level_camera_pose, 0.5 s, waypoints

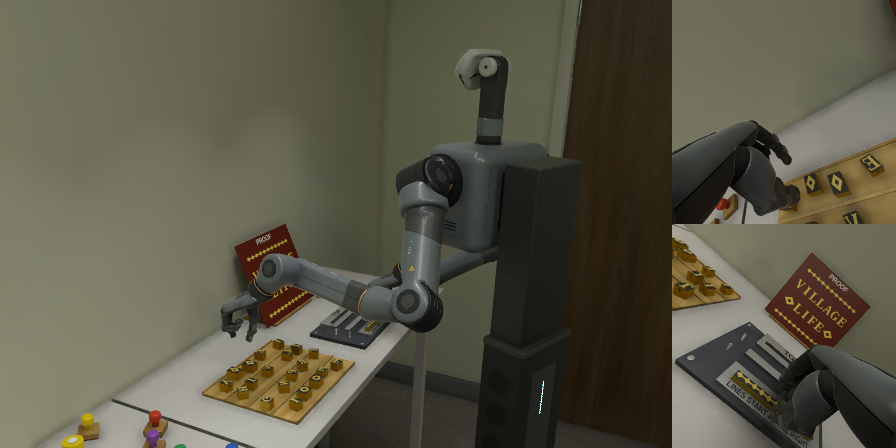R 141 755 1726, -6 100 4, -91 -7 40, 15, tips 17 30 123, 25 62 125, 6 61 125, -14 43 57. L -228 681 1397, -2 100 2, 98 3 -22, 16, tips 17 -23 124, 26 -69 125, 6 -44 75, -13 -40 67. Base. Camera 1613, 1 27 96, 100 -2 0
R535689681494600504409493540015t500500500i500500500m500500500r500500500 L443670599498600502598503478016t500500500i500500500m500500500r500500500 B500500500

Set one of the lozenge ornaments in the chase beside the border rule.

R549677701496600503409495541016t500501501i500502500m500502500r500498509 Li501500500m500501500
